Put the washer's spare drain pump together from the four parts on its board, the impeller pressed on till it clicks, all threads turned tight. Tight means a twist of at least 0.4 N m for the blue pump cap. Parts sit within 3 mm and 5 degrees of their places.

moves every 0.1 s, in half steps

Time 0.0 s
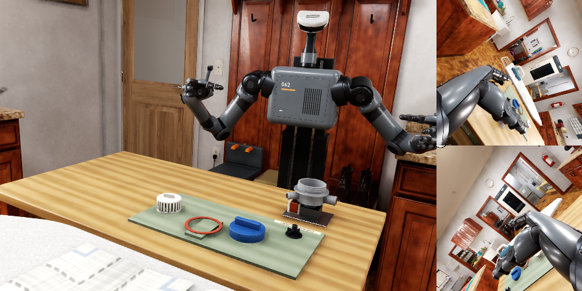C514 R489532578552496415415491448096t517487622i529606624m506607625r482607621e504594694 L649549528401499487488472595096t517513622i529394623m506393625r482393621e694585633

R499504496 L499502496
B505500497
B516500488
R496504493 B531499476
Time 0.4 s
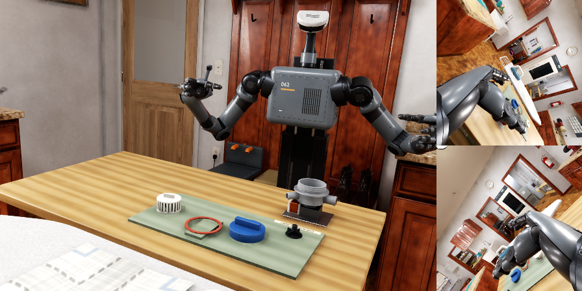C514 R487531578551495414414490450096t517487622i529606624m506607625r482607621e504594692 L645549524401499489490472596096t517513622i529394623m506393625r482393621e692585629

L492508488 B544499466
L490508486 B553498461
R493506492 B557498459
L497502497 B555498459
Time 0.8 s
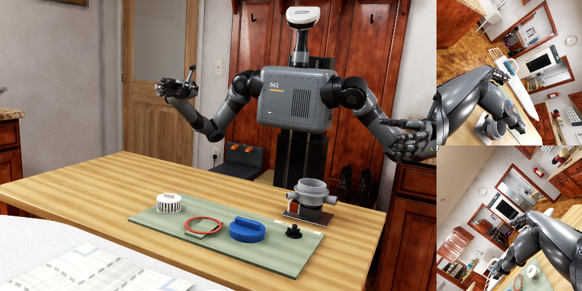C514 R464533568540496408409492460096t517487622i529606623m506607625r482607621e498594683 L614550495400500501501471596096t517513622i529394623m506393625r482393621e678585600

B549498464
B536499475
L513492523 B521500487
L507498510
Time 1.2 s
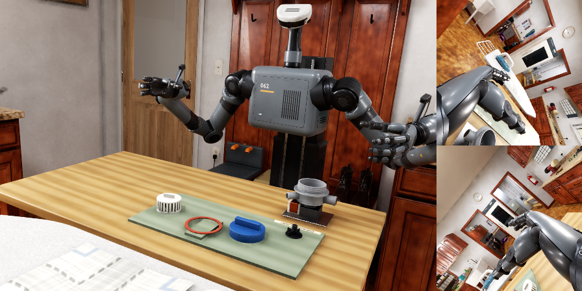C514 R453532567534496406406491467096t517487622i529606623m506607625r482607621e495595679 L598549484400499508508472596096t517513622i529394623m506393625r482393621e665586581

R501504497
hold
hold
hold
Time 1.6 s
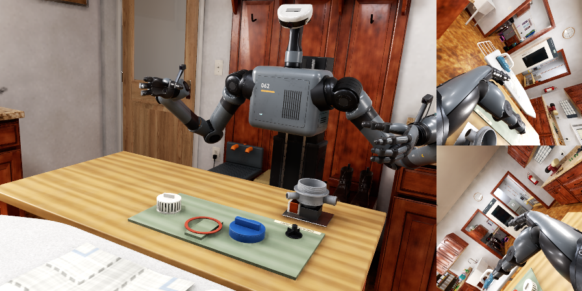C514 R454532566534496406406491467096t517487622i529606623m506607625r482607621e495595678 L600549484400499508508472596096t517513622i529394623m506393625r482393621e665586581

hold
hold
L500502500
hold
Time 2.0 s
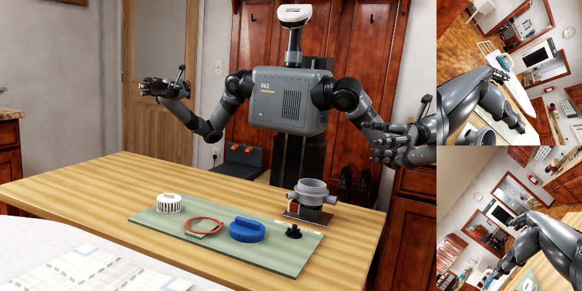C514 R454532566534496406406491467096t517487622i529606623m506607625r482607621e495595678 L599549484400499508508472596096t517513622i529394623m506393625r482393621e665586581

hold
hold
Lm500513500r500505501
Lm500539491r502527499
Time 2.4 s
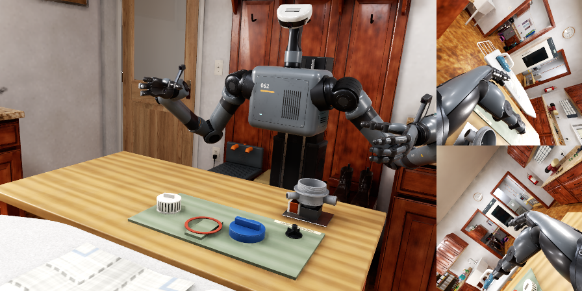C514 R454532566534496406406491467096t517487622i529606623m506607625r482607621e495595678 L599549484400499508508472596096t517513622i529394623m506402625r482397622e665586581

Li500501500m500556469r505559478
Lm500545455r504557453
Lm500521462r502533450
Lm500505481
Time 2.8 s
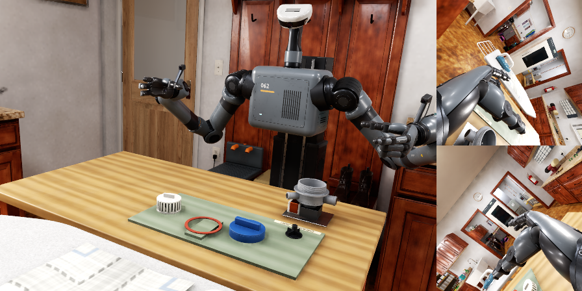C514 R454532566534496406406491467096t517487622i529606623m506607625r482607621e495595678 L599549484400499508508472596071t517513622i529395624m506455578r487460573e665586581

Lm500501494
Lr500500497
L500504500499500498500t500496501i499509501
L496506500498498492500t500490502i499515502
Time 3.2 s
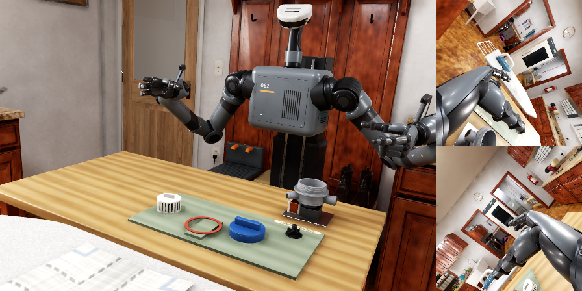C514 R454532566534496406406491467096t517487622i529606623m506607625r482607621e495595678 L599550484400500508507472596065t517510623i528401625m506456575r487460567e665586581

L490508498497496486500t500490501i499515501
L485510497494496479500t500488500i499513500
L480512497493496472500t500488500i499511500
L475516495493494468500t500487500i499511500
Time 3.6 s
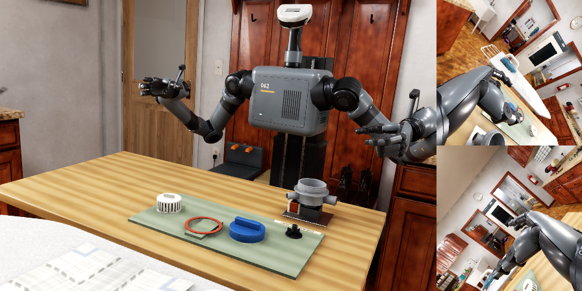C514 R454532566534496406406491467096t517487622i529606623m506607625r482607621e495595678 L596552483402518504499476597041t517495623i527418625m506456575r487460567e669581580

L472518494492492466500t500486500i499512500
L473520496491492464500t500489500i499510500
L473522496489492465500t500491500
L470522495489492465500t500492500
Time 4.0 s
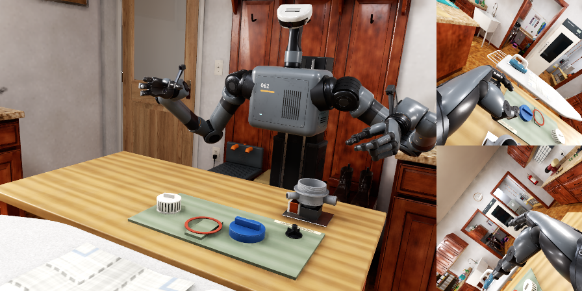C514 R454532566534496406406491467096t517487622i529606623m506607625r482607621e495595678 L590557482410543496489485598022t517481624i526430625m506456575r487460567e676571576

L468524494492492466500t500497499i499508498m500500499r500500499
L465524493492492466500t500501500i500501500
L463528494491492464500t500501500
L461530495489492465500t500490498i499507498m500500499r500499499
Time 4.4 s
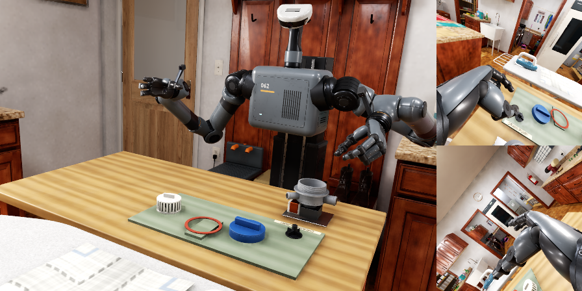C514 R454532566534496406406491467096t517487622i529606623m506607625r482607621e495595678 L583564480425564487480496598019t517480623i525432625m506456574r487460566e679560567

L462530492489490465500t500497500i500498500m500500501r500500501
L461534493491490464500m500500501r500500501
L458536492489492465500
L455538491489492465500e467438414
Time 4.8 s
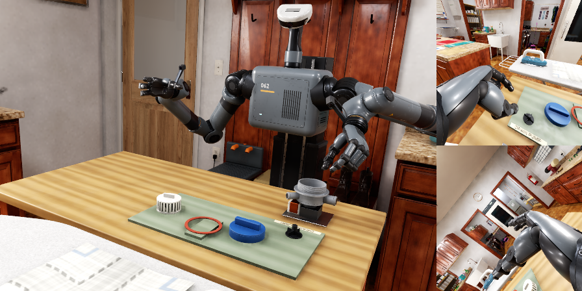C514 R454532566534496406406491467096t517487622i529606623m506607625r482607621e495595678 L574571478445580477475510596017t517477623i526430625m506456575r487460567e677549552

L453540492490492467500
L457542491489490470500e443468415
L461544489489490470500e435520425
L454546490490492471500e428552434
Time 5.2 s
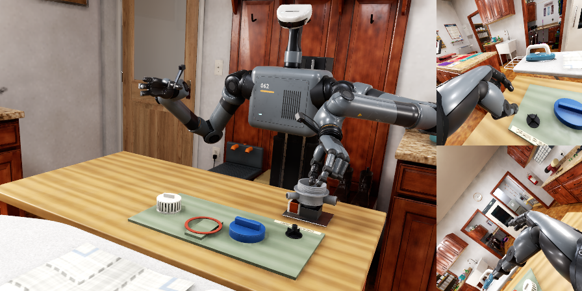C514 R454532566534496406406491467096t517487622i529606623m506607625r482607621e495595678 L566580475467588467472524593017t517477623i526430625m506456575r487460567e665544534

L451546491491494473500e422560443
L457540495494496479500
L469530496495496485500e451524471
L486518498
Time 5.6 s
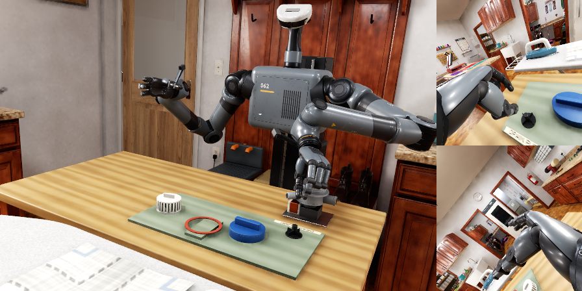C514 R454532566534496406406491467096t517487622i529606623m506607625r482607621e495595678 L558588473481590461473533590017t517477623i526430625m506456575r487460567e651554524

L496506500499500498500
hold
hold
hold
hold
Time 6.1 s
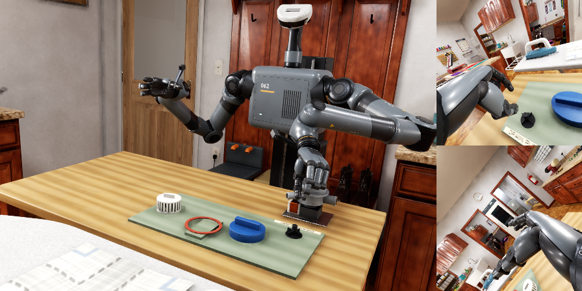C514 R454532566534496406406491467096t517487622i529606623m506607625r482607621e495595678 L558588473481590461473533591017t517477623i526430625m506456575r487460567e650555524

hold
L501504502
hold
hold
hold
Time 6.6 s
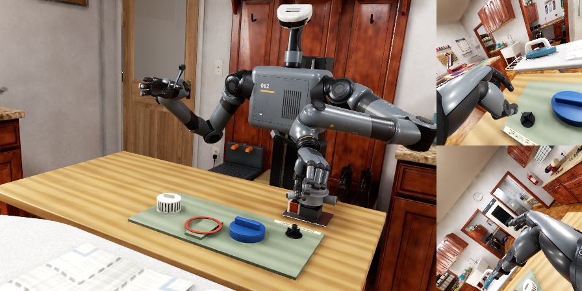C514 R454532566534496406406491467096t517487622i529606623m506607625r482607621e495595678 L558588474481590461473533591017t517477623i526430625m506456575r487460567e650555524

L498506496507500496500
L497510495514500493500
L494516492520500490500
L493522490525500487500
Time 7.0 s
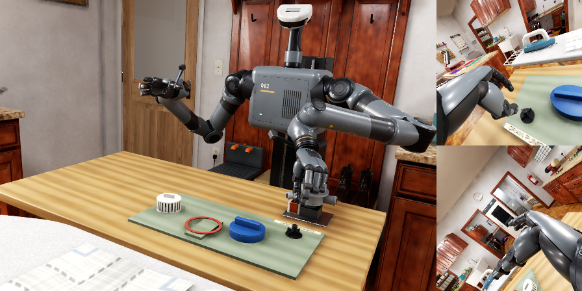C514 R454532566534496406406491467096t517487622i529606623m506607625r482607621e495595678 L557591473487595472475524594017t517477623i526430625m506456575r487460567e648555522

L492530488530500485500
L492536488533500485500e465498480
L493544490529500487500e468492481
L494548492523500488500
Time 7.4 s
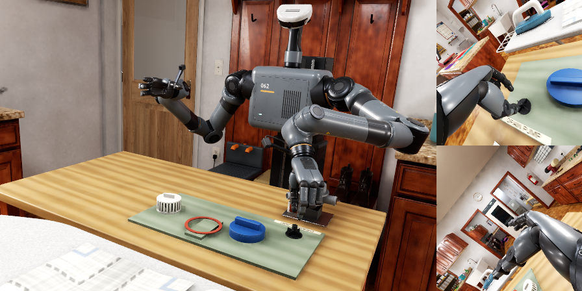C514 R454532566534496406406491467096t517487622i529606623m506607625r482607621e495595678 L556599471497600494476505597017t517477623i526430625m506456575r487460567e640556518

L495544496514500493500
L499536498507500496500
L500528500
L502522499
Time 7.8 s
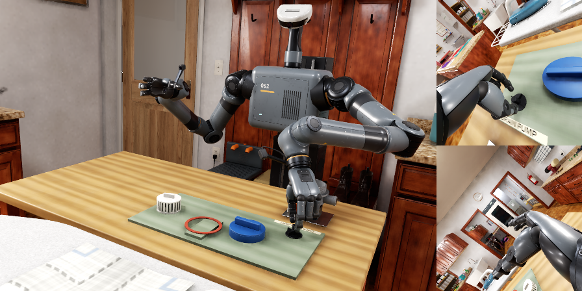C514 R454532566534496406406491467096t517487622i529606623m506607625r482607621e495595678 L556606471500600500476500597017t517477623i526430625m506456575r487460567e637558518

L502512499500500500500
hold
hold
L498504501t500498500i500503500
L498508501t500496500i500505500
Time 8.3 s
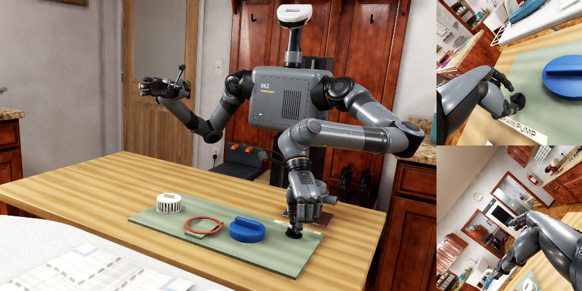C514 R454532566534496406406491467096t517487622i529606623m506607625r482607621e495595678 L556607471500600500476500597015t517476623i525432625m506456575r487460567e637558518

Lt500496500
Lt500496500i500505500
Lt500497500i500505500
Lt500497500i500505500
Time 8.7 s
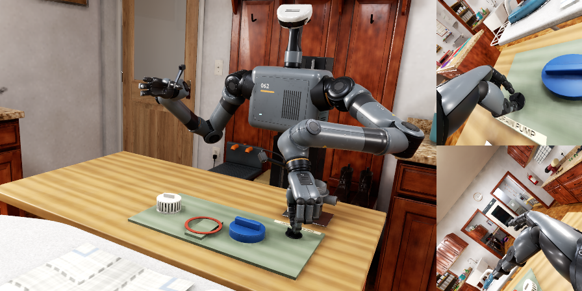C514 R454532566534496406406491467096t517487622i529606623m506607625r482607621e495595678 L556608471500600500476500597008t517471623i525438625m506456575r487460567e637558518

Lt500497500i500505500
Lt500496500i500505500
Lt500496500i500505500
Lt500501500i500502499
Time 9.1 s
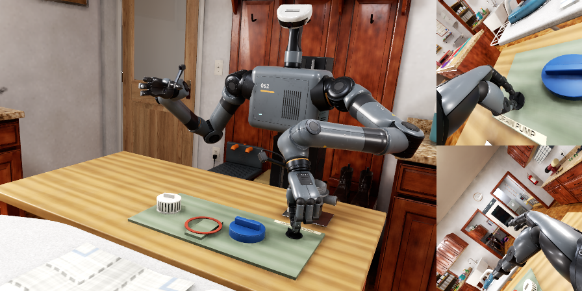C514 R454532566534496406406491467096t517487622i529606623m506607625r482607621e495595678 L555608471500600500476500597003t517469624i524442626m506456575r487460567e637558518

L500496500t500497499i499505498m500500499r500500499
L500490500t501492498i500508497m500500497r500500497
L500484500t501489497i499509497
L501480502m500500497r500500497
